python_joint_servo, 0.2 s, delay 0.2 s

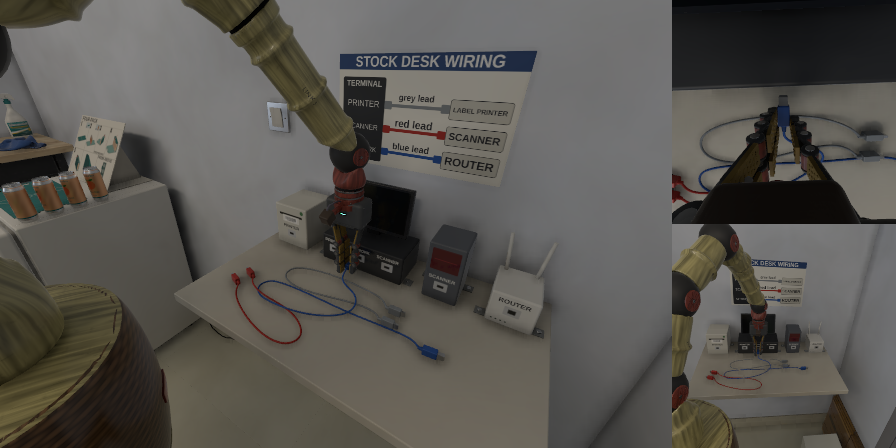R joints -3 25 25 90 2 38 -26, 635 36 55, 3 2 -100, 46 -89 0, 15. Torso joints 233. Base. Camera 312 -476 483, 43 77 -47, 87 -49 1
arm.servo_j([-0.050, 0.444, 0.438, 1.565, 0.028, 0.659, -0.455])
arm.gripper.move(0.015)
torso.move(0.233)
base.move(0.000, 0.000, 0.000)

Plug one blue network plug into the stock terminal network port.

arm.servo_j([-0.056, 0.467, 0.428, 1.536, 0.026, 0.675, -0.456])
arm.gripper.move(0.008)
